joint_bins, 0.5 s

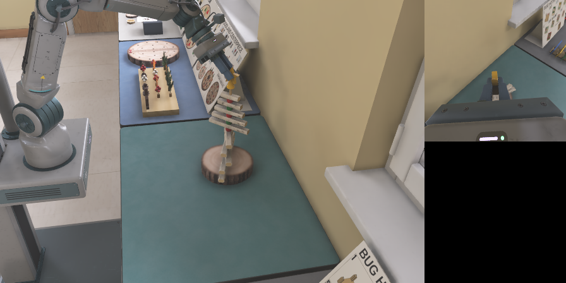R joints 31 16 44 97 -60 54 -100, 639 -62 362, 53 -47 -70, -66 -75 1, 12. Torso joints 410. Camera 384 -1112 910, 15 79 -59, 98 -18 2

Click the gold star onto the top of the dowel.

126 130 126 133 123 125 134 0 128
